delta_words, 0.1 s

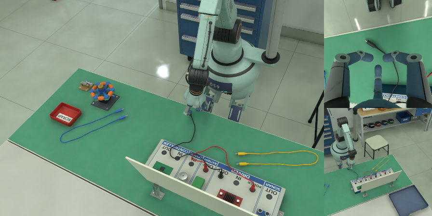R 36 1124 962, -10 98 14, 34 17 -92, 24, tips 0 -20 133, 17 10 132, -17 10 132. Base. Camera 1191, -7 75 66, 100 9 0

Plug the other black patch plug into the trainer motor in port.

R left 8 down 28 away 18 tipaway 7 ccw 2 close 1t500499500i500500500m499500500
